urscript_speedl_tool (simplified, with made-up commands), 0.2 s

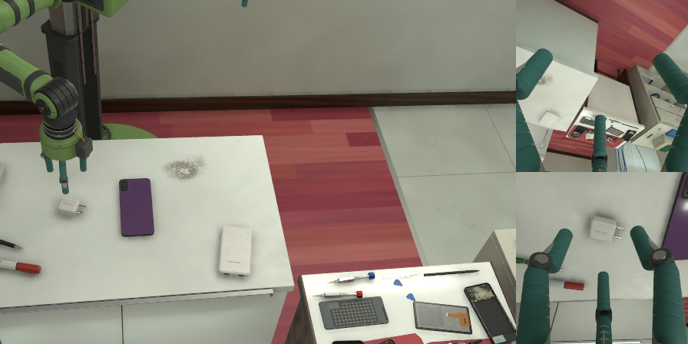R -255 1222 965, 0 100 -1, 80 0 60, 66. L 69 1033 1405, 0 100 0, 45 0 89, 102. Camera 1323, 10 77 64, 99 -13 0

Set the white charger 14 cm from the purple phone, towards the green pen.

right: speedl(in_tool([0.055, 0.029, -0.091, 0.00, 0.00, 0.00]), a=5)
right: rq_move(89)
left: speedl(in_tool([0.000, 0.000, 0.000, 0.00, 0.00, 0.00]), a=5)
left: rq_move(0)
